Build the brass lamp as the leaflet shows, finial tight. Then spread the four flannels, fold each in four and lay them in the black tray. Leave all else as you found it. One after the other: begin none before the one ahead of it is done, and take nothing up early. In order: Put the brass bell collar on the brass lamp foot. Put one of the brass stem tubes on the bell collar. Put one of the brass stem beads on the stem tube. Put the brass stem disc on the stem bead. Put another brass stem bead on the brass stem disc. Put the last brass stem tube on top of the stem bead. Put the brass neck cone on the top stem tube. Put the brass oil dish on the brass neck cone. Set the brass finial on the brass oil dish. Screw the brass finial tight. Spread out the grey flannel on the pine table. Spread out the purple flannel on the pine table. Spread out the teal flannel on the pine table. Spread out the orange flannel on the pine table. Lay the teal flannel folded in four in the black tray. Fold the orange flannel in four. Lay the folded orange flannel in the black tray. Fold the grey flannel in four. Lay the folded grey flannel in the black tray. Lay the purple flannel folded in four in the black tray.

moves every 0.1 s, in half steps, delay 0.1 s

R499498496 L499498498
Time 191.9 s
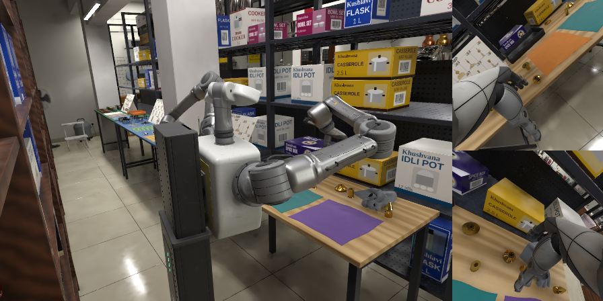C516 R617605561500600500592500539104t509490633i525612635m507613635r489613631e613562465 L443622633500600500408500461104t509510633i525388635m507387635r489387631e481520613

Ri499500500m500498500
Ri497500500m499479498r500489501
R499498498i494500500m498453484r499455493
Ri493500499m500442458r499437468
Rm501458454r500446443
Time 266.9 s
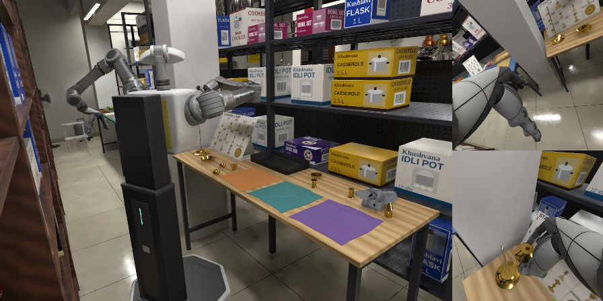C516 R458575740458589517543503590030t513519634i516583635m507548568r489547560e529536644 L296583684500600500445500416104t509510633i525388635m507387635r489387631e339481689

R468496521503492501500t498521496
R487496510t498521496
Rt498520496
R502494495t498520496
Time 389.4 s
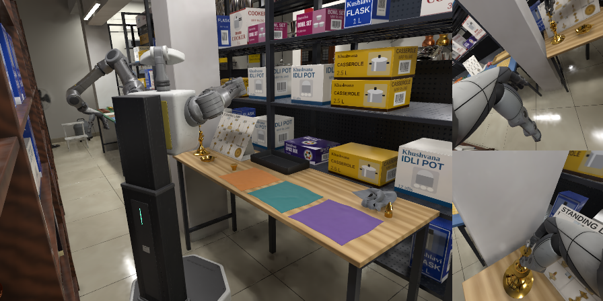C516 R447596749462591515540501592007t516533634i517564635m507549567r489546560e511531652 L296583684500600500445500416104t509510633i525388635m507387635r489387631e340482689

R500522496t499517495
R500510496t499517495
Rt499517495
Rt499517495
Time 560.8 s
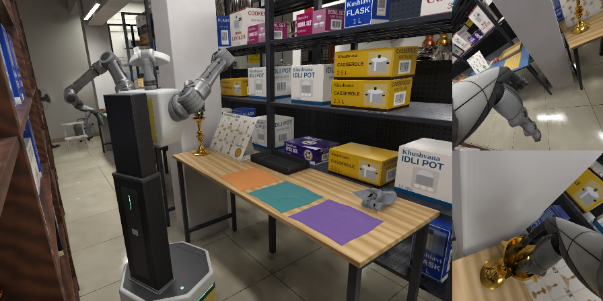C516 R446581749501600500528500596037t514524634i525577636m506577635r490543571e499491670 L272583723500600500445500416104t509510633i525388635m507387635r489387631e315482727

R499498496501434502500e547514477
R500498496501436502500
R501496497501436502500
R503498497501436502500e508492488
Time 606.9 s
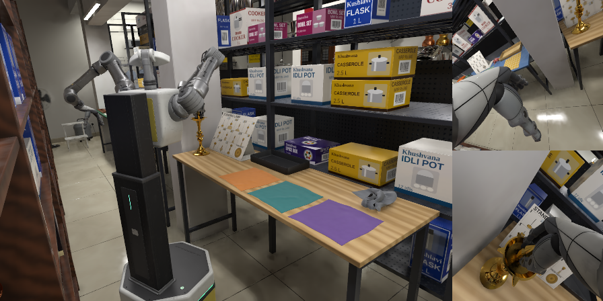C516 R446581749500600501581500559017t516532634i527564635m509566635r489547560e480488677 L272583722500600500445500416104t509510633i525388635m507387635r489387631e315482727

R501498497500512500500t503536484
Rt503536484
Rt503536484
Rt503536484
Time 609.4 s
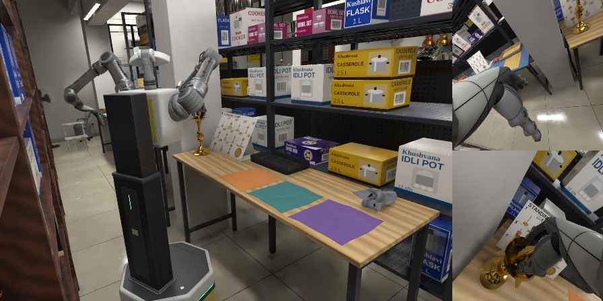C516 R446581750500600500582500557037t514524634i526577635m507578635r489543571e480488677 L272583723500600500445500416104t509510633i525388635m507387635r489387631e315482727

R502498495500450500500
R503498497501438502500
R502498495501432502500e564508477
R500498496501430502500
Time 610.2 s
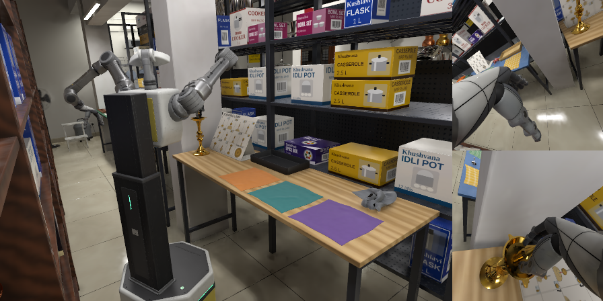C516 R446581750501600500500500600037t514524634i526577635m507578635r489543571e504491667 L272583723500600500445500416104t509510633i525388635m507387635r489387631e315482727

R501498497500430500500e518498484
R500498496498434501500
R500498496499442503500
R502496499501450502500e484488504
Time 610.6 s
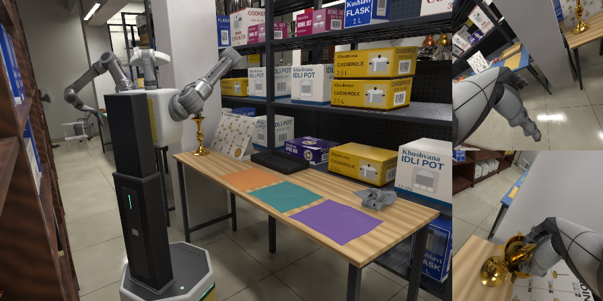C516 R446582749500600499452501588037t514524634i526577635m507578635r489543571e504488664 L272583723500600500445500416104t509510633i525388635m507387635r489387631e315482727

R501496502502452499500e530544510
R501498497502444499500e572606514
R506502493500440500500
R507500495498448501500
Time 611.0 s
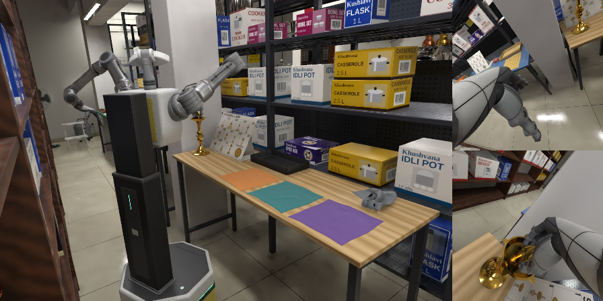C516 R446581750500600501421500562037t514524634i526577635m507578635r489543571e515504666 L272583723500600500445500416104t509510633i525388635m507387635r489387631e315482727

R500498494498464501500
R496496495500482500500
hold
hold
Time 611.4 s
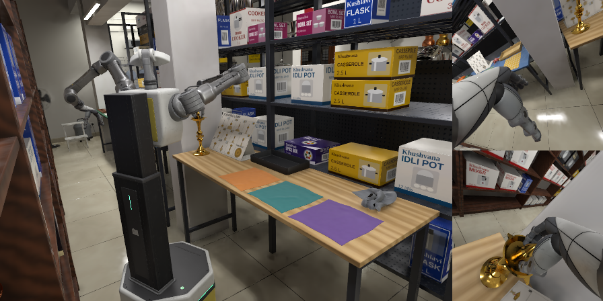C516 R446581749500600500412500548037t514524634i526577635m507578635r489543571e517512668 L272583723500600500445500416104t509510633i525388635m507387635r489387631e315482727

R503500497
hold
Ri500501500m500499500
Rt501503500i500497500m500496500
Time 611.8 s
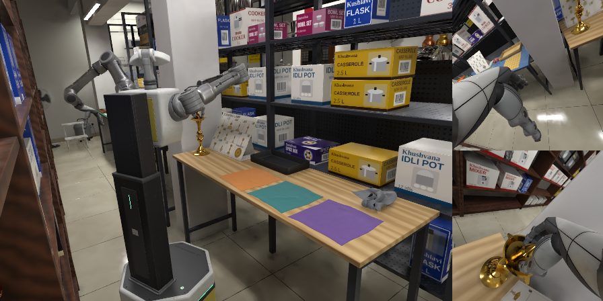C516 R446581749500600500412500548037t514524634i526577635m507577635r489543571e517512668 L272583723500600500445500416104t509510633i525388635m507387635r489387631e315482727

Rt501504500m500495500
Rm500495500
Rt501503500i500497500m500495500
Rt500503500i500497500m500495500
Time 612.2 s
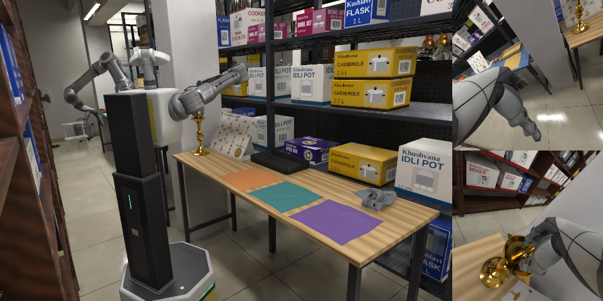C516 R446581749500600500412500548029t515528634i526574635m507571635r489543571e517512668 L272583723500600500445500416104t509510633i525388635m507387635r489387631e315482727

Ri500496500m500495500
Rt500503501i500496501m500495500
Rt500503500i500496500m500500499
Rt501504500i500501500m500501499
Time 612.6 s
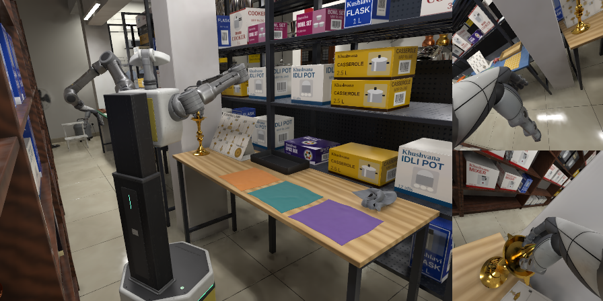C516 R446581750500600500412500548022t515531634i526570636m507568635r489543571e517512668 L272583723500600500445500416104t509510633i525388635m507387635r489387631e315482727

Rt501505500
Rt501509497i499493498m499494498
Rt502522492i498484496m499486495r500500497
Rt502525490i498482495m499484494
Rt502525491i498484495m499486495r500500497
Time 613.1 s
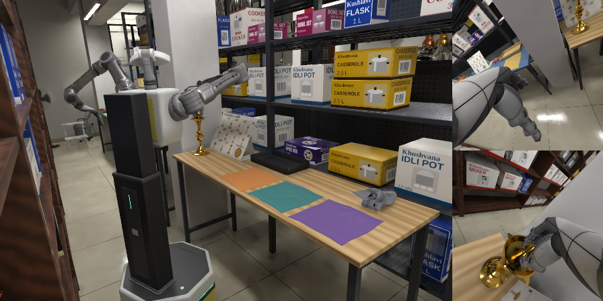C516 R446581750500600500412500548018t516534634i526569635m507567635r489544569e517512668 L272583723500600500445500416104t509510633i525388635m507387635r489387631e315482727

Rt502525491i497486495m500488495r500500497
Rt502525490r500500497
Rt502525491r500500497
Rt502528489i497485495m499487494r500501497
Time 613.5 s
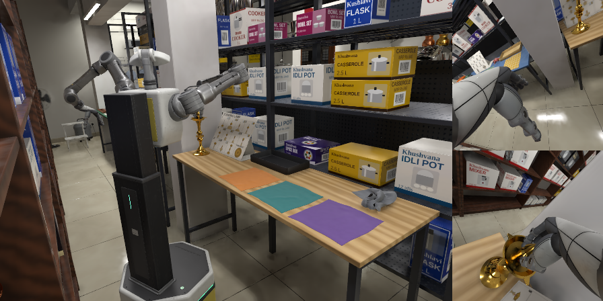C516 R446581750500600500412500548017t516534634i526568635m507566635r489544566e517512668 L272583723500600500445500416104t509510633i525388635m507387635r489387631e315482727

Rt502525491i498486496m499488495r500501497
Rt502526490i497485495r500501497
Rt502528489m500487494
Rt502525491i497486495m500488495r500501498
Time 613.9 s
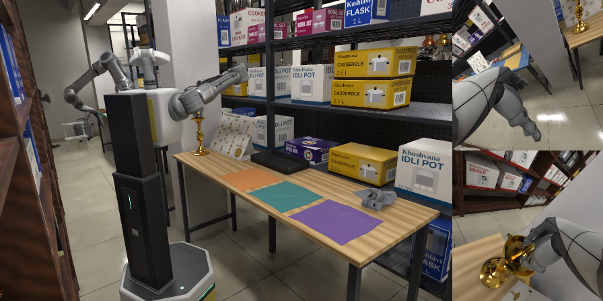C516 R446581750500600500412500548017t516534634i526568636m506566635r489545562e517512668 L272583723500600500445500416104t509510633i525388635m507387635r489387631e315482727

R500498496500504500500t502528489i498484494m499487494
R500498496500512500500t502530488i497483494m499486494r499502499
R500498496500522500500t502526490i497486495m499488494e489466494
R501498497500530500500t502530487i497484494m500486493
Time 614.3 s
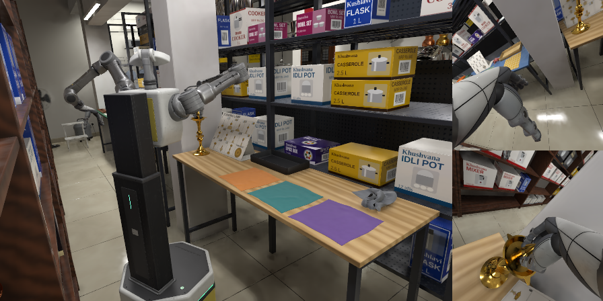C516 R446581750500600500415500553017t516534634i526568635m506566635r489546560e516508667 L272583723500600500445500416104t509510633i525388635m507387635r489387631e315482727

R501498497502534499500t503534485i497482493m500484492
R500498496502536499500t503536484i496481493m499483492
R500498496500536500500t503536484
R498498494500536500500t503536483e445430498
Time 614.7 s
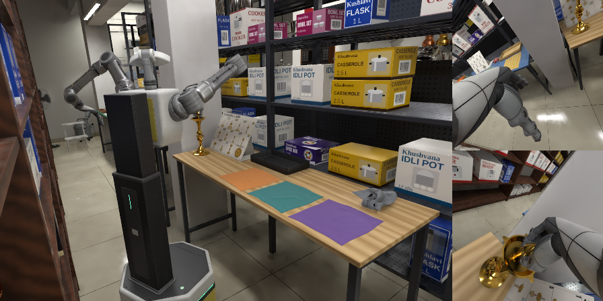C516 R446581750500600500431500573015t516534634i527568635m506563634r488547560e510495665 L272583723500600500445500416104t509510633i525388635m507387635r489387631e315482727

R495498493500530500500t503535484i496479492m500489495
R495498493500522500500t503535484e467468502
R496498495500514500500t503535484m501491496e480484504
Rt503535483i496478491
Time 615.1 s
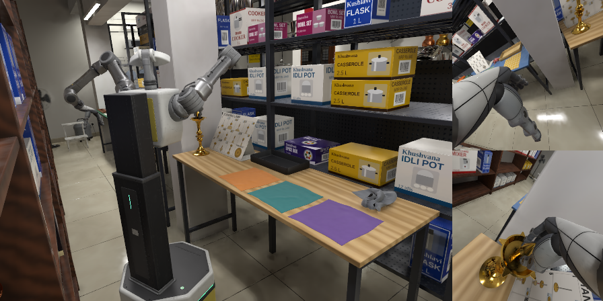C516 R446581749500600500446500584014t516535634i527569636m506561633r488547560e503487664 L272583722500600500445500416104t509510633i525388635m507387635r489387631e315482727

Rt503535483
Rt502535483
Rt502531487i495480492m499492496
R497498497500502500500t500515495i497491497m500496498
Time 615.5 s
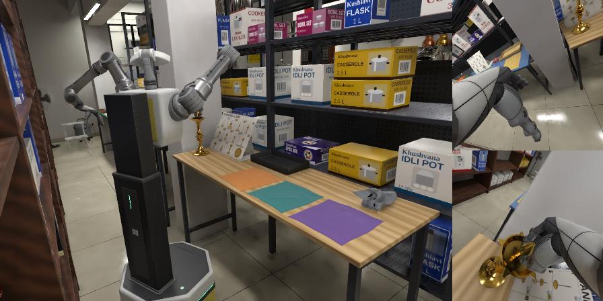C516 R446581749500600500447500585014t516535633i528568636m507561633r488547560e503487664 L272583723500600500445500416104t509510633i525388635m507387635r489387631e315482727

Rt500501500i500501500m501500500
R497498497t500499500m500501500
Ri500501500m500501500
Rt500500499i500501500m500501500
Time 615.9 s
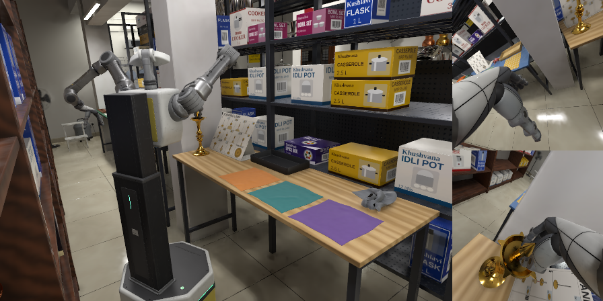C516 R446581750500600500448500585018t515531634i528570636m507562634r488547560e503487664 L272583723500600500445500416104t509510633i525388635m507387635r489387631e315482727

Rt500500499i500502500m500502500
Rt499497500i500505500m500508501r500499502
R499498496t499493500i499507500m500515501r500498505
Rt499492500i498506500r500499506
Rt499495501i498503500m500507501r501499506
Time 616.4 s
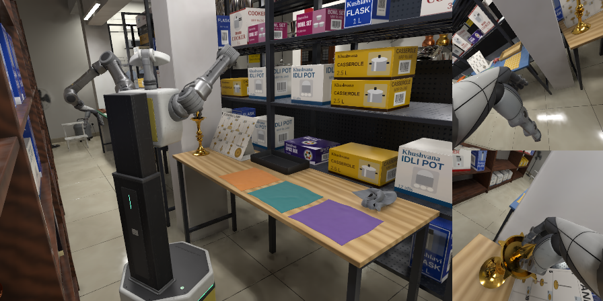C516 R446581749500600500448500585032t515526634i527576636m507573635r488545563e503487664 L272583723500600500445500416104t509510633i525388635m507387635r489387631e315482727

Rt500499501r501499505
Rr501498504
Rr500499503
hold
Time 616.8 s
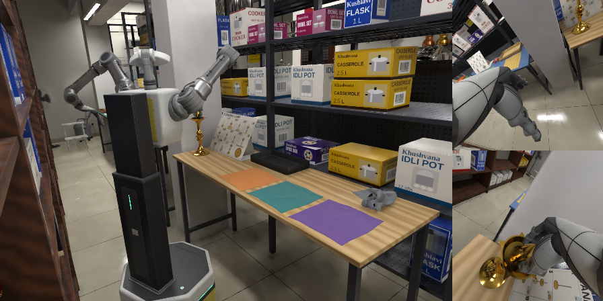C516 R446581750500600500448500585038t514524635i526578636m507577635r490543570e503487664 L272583723500600500445500416104t509510633i525388635m507387635r489387631e315482727

hold
hold
R498498494500492500500
R494498491500480500500
R493498494502466499500
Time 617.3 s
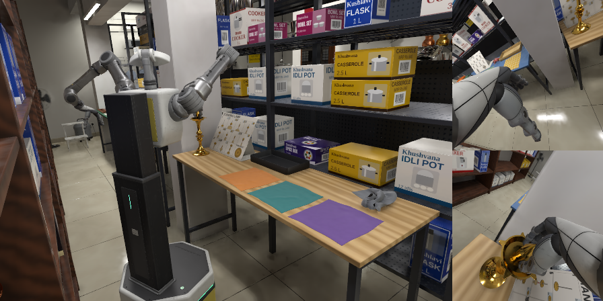C516 R445581749500600500442500581038t514524635i526578636m507577635r489544571e503486665 L272583723500600500445500416104t509510633i525388635m507387635r489387631e315482727

R498500494502452499500
R502500495500452500500
R505498496498462501500
R500496496500476500500
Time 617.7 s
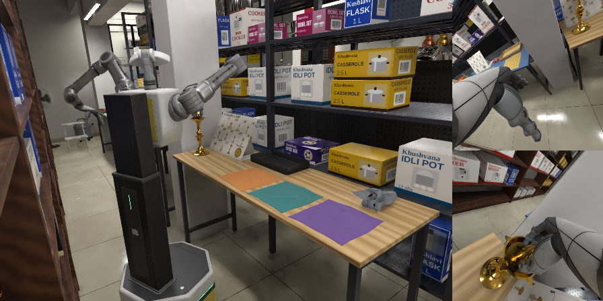C516 R445581749500600500419500559038t514524635i526578636m507577635r489544571e514504666 L272583723500600500445500416104t509510633i525388635m507387635r489387631e315482727

hold
R496498495500498500500
hold
Rt500502500i500498500
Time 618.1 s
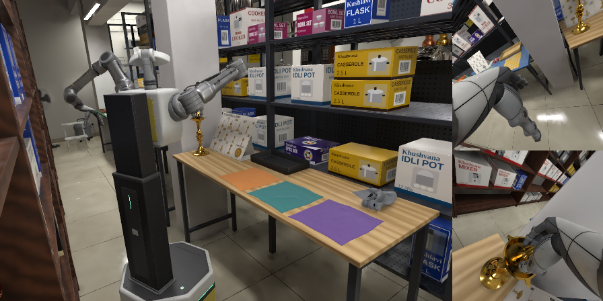C516 R444581748500600500416500555038t514524635i526578636m507577635r489544571e515506667 L272583722500600500445500416104t509510633i525388635m507387635r489387631e315482727

Rt501505500i500495500m500496500
Rt501506500i500494500m500495500
R501498497t501506500i500494500m500495500
Rt501505500i500494500m500495500
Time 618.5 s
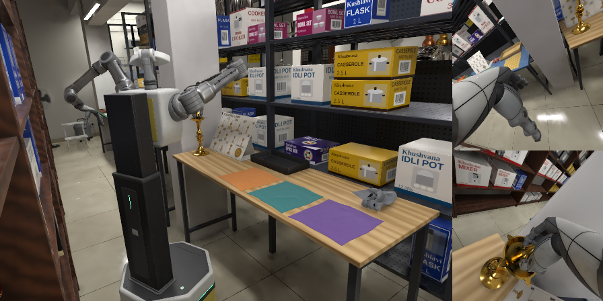C516 R445581749500600500417500555026t515530635i526572636m507573635r489544571e515506667 L272583723500600500445500416104t509510633i525388635m507387635r489387631e315482727

Rt501505500i500494500m500495500
Rt500500499i500494500m500495500
Ri500498500m500495500
Rm500497500
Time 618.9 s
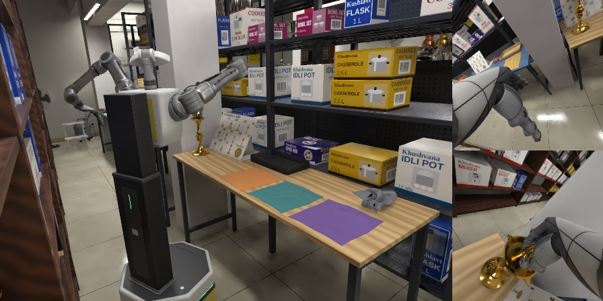C516 R445581749500600500417500555021t515530634i526567636m507568636r489544571e515506667 L272583723500600500445500416104t509510633i525388635m507387635r489387631e315482727

Rt502518496i498491497m500494497r500500499
Rt504532489i497484494m499489494r500500497
Rt503531489m499489494
Rt503529490r500500497
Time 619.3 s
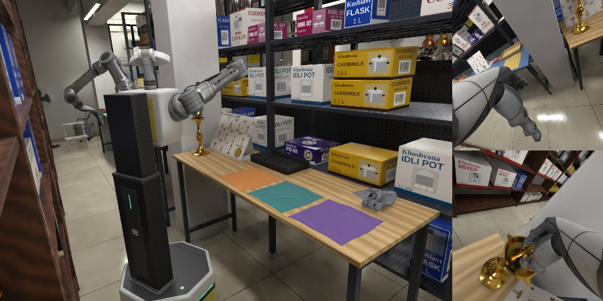C516 R445581749500600500417500555017t516533634i526566636m506566635r489544568e515506667 L272583723500600500445500416104t509510633i525388635m507387635r489387631e315482727

Rt503530489i497484494m500488494r500500497
Rt504533486i497482493m500486493r500500497
Rt504537484i497480492m499484492r500500497
Rt504535485i497481492m499485493r500501497
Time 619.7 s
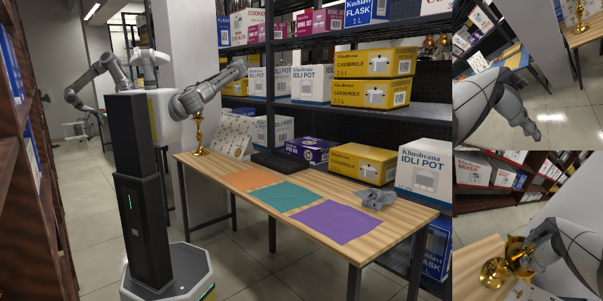C516 R445581749500600500417500555017t516533634i527566636m507566635r489544565e515506667 L272583723500600500445500416104t509510633i525388635m507387635r489387631e315482727

Rt502528490i497485495m499489495r500501497
Rt503531488i496484494m500487494r500501497
Rt502528490i496485495m500489495r500501498
Rt503530489i496484494m500488495
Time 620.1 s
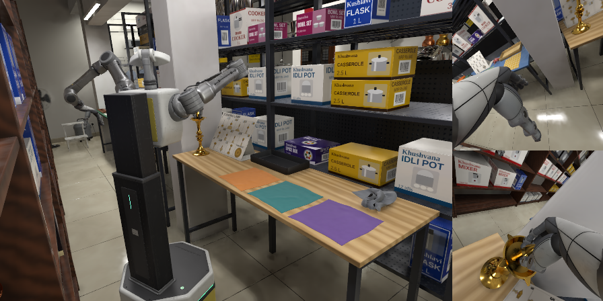C516 R445581749500600500417500555017t516533634i527566636m507566635r489545561e515506667 L272583723500600500445500416104t509510633i525388635m507387635r489387631e315482727

R499498496500504500500t503533486i496482493m499486493r500502499
R499498496500510500500t502528490i496485495m499489495
R499498498500518500500t503532487i496483493m500487494
R499498498502524499500t504535485i495482492m500486493e473454498
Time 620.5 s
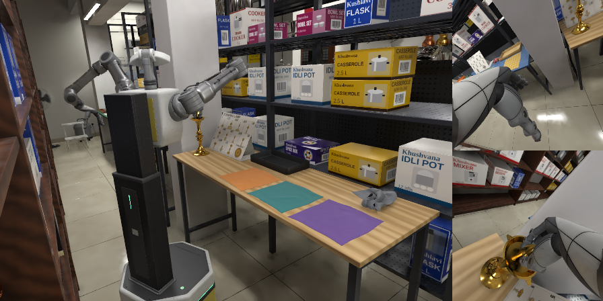C516 R445581749500600500421500561017t516533634i527566636m506566635r489547560e514503666 L272583723500600500445500416104t509510633i525388635m507387635r489387631e315482727

R499498498502528499500t504538482i495480491m500484492
R499498498500530500500t504539482
R499498498500530500500t504539482i496480492e444434499
R501498497500530500500t504539482e439436498
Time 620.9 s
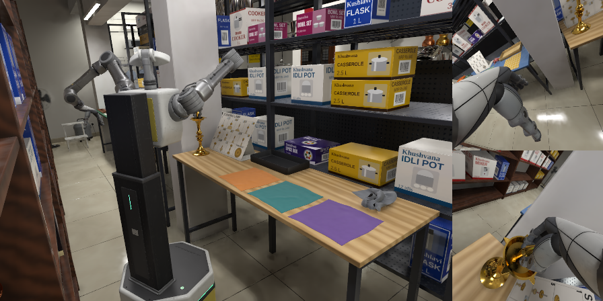C516 R445581749500600500435500576018t515532634i525566635m508566635r489547560e505490665 L272583723500600500445500416104t509510633i525388635m507387635r489387631e315482727

R500498496500528500500t505540482e457460500
R498498494500522500500t504540482
R498498494500514500500t504539482
Rt505539482
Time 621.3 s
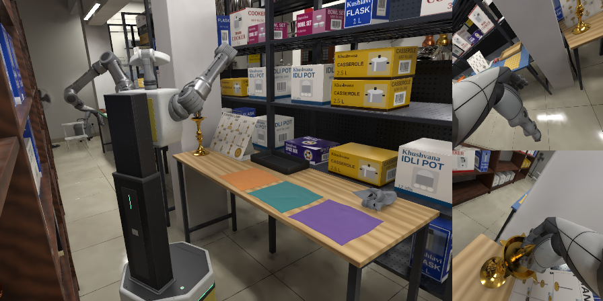C516 R445581749500600500447500585017t516532634i527566636m508566635r489547560e500484664 L272583723500600500445500416104t509510633i525388635m507387635r489387631e315482727

Rt505539482
Rt505539482
Rt505539482
R499498496500506500500t505539482
R499498496500514500500t505539482
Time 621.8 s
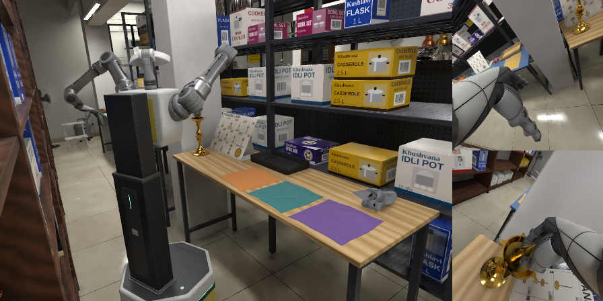C516 R445581749500600500448500586017t516532634i527566636m508566635r489547560e501484664 L272583723500600500445500416104t509510633i525388635m507387635r489387631e315482727

R497498497500522500500t505539482
R497498497500532500500t505539482
R499498498502536499500t505540482
R500498500502536499500t505540482i496481492
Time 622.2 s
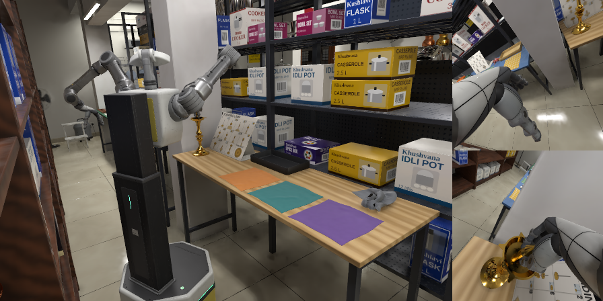C516 R445581748500600500466500594017t516532634i526564635m508566635r489547560e505489665 L272583722500600500445500416104t509510633i525388635m507387635r489387631e315482727

R502498499500532500500t505540482e495506509
R502498499500526500500t505540482
R503498501500516500500t505540482i495483493
R503498501500508500500t505540482
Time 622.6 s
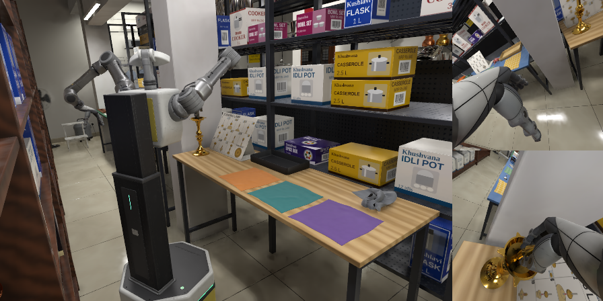C516 R444581748500600500483500599017t516532634i527563635m508567635r489547560e505490666 L272583722500600500445500416104t509510633i525388635m507387635r489387631e315482727

Rt505540482
Rt506540482
Rt506540482
R504498499500508500500t506540482
R504498499500514500500t506540482
